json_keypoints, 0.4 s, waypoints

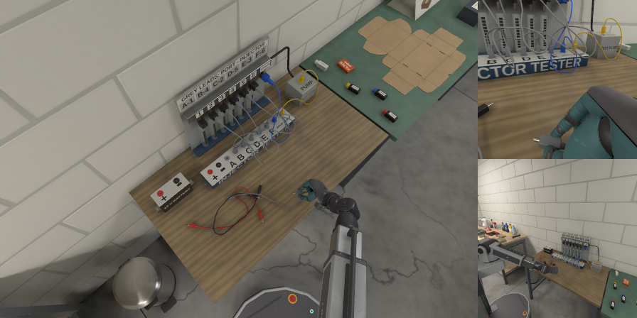R 547 -347 827, 29 47 -83, 87 -49 3, 0, tips 15 37 121, 16 61 122, 7 32 70, -8 28 64, -17 31 56. Base. Camera 339 40 1949, 38 -20 -90, -50 -87 -2
{"arm": {"points": [511.8, -403.6, 926.6, 538.4, -342.1, 826.4, 555.7, -352.0, 827.0], "thumb": [15.4, 37.2, 121.0], "index": [15.9, 60.9, 122.0], "middle": [6.8, 32.3, 70.1], "ring": [-7.7, 28.3, 64.4], "little": [-16.9, 30.5, 56.5]}, "base": [0.0, 0.0, 0.000]}

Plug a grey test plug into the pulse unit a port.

{"arm": {"points": [522.2, -374.1, 1020.9, 551.6, -316.7, 919.1, 569.4, -325.6, 921.3], "thumb": [16.7, 53.9, 114.6], "index": [19.9, 41.0, 115.0], "middle": [6.8, 32.0, 70.3], "ring": [-7.9, 28.5, 63.0], "little": [-16.4, 30.5, 57.1]}, "base": [0.1, 0.1, 0.000]}
